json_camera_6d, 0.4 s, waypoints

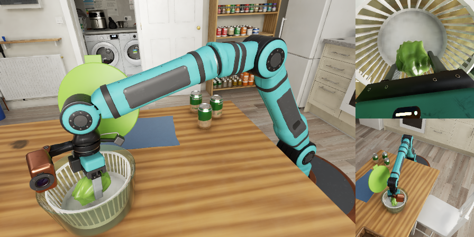R -241 194 563, -4 92 39, 66 31 -68, 66. Camera 518, -3 -87 -50
{"arm": {"position": [-0.241, 0.194, 0.563], "rotation": [0.748, -0.231, 0.622, 0.663, 0.313, -0.680], "gripper": 0.066}}

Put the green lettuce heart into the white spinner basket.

{"arm": {"position": [-0.241, 0.212, 0.573], "rotation": [0.748, -0.234, 0.621, 0.663, 0.313, -0.680], "gripper": 0.062}}
